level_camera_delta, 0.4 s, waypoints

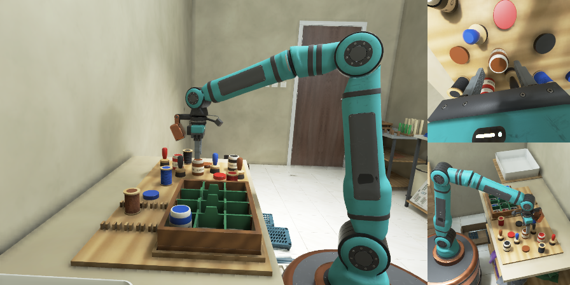R -56 265 1032, 0 100 -1, -4 -1 -100, 64. Camera 366, 1 21 98, 100 -3 0

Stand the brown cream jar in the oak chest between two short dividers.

R499536500501500500500
